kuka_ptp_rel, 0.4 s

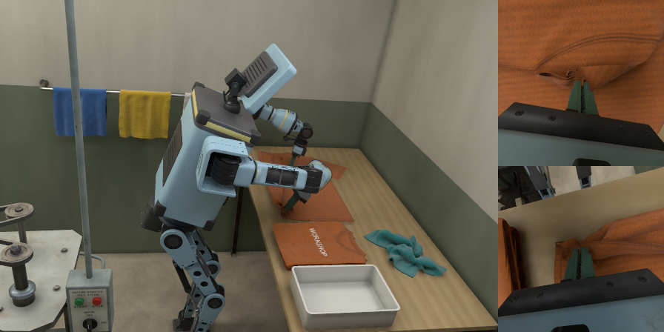R joints 100 -3 -110 64 -63 81 -119, 392 50 831, -50 0 -87, -1 100 0, 4. L joints 95 52 -94 65 92 -85 -8, 503 456 831, -25 0 -97, 34 94 -9, 4. Torso joints 458. Base. Camera -177 -1659 1981, 18 86 -47, 98 -15 11

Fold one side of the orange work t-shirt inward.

R: PTP_REL {A1 1.14, A2 1.21, A3 0.35, A4 3.64, A5 0.19, A6 -0.47, A7 2.13}
R: GRIP(2.0)
L: PTP_REL {A1 2.45, A2 3.46, A3 -1.45, A4 5.94, A5 0.94, A6 -0.90, A7 3.43}
L: GRIP(3.0)
